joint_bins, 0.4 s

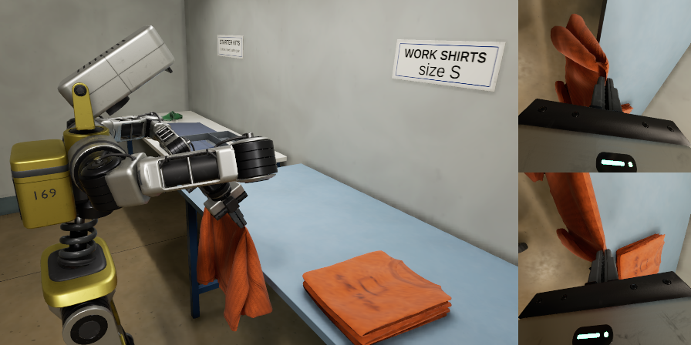R joints 106 34 -117 130 -124 72 14, 411 -105 206, 51 0 -86, 86 1 51, 2. L joints 82 40 -93 131 50 -90 4, 406 110 207, 51 1 -86, 86 2 51, 3. Torso joints 481. Base. Camera -42 -989 724, 47 81 -34, 87 -49 2

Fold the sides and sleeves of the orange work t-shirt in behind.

111 122 115 114 113 115 130 0 111 127 117 114 112 143 125 0 131 128 128 128
